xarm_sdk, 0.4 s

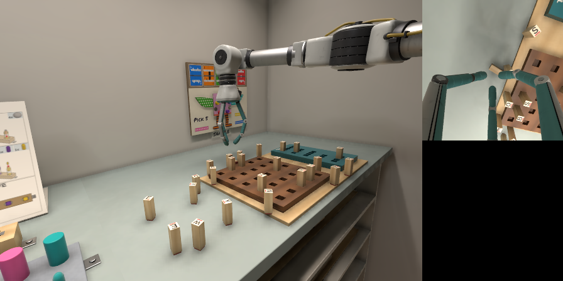R 751 -151 83, -1 0 -100, -99 14 1, 25, tips 0 -19 199, 17 10 199, -17 9 199. Base. Camera 183 303 258, 81 -53 -23, -56 -83 -5
arm.set_servo_cartesian([750.7, -150.8, 83.5, 179.6, 0.0, -98.3])
arm.set_gripper_position(123)
arm.move_thumb(0.0, -19.2, 199.2)
arm.move_index(16.6, 9.7, 199.1)
arm.move_middle(-16.5, 9.1, 199.4)
base.move(0.0, 0.0, 0.0)

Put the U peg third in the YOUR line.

arm.set_servo_cartesian([753.9, -145.0, 82.1, 179.9, -0.2, -101.3])
arm.move_index(16.8, 9.7, 199.1)
arm.move_middle(-16.7, 9.2, 199.5)
base.move(0.1, 0.0, 0.0)
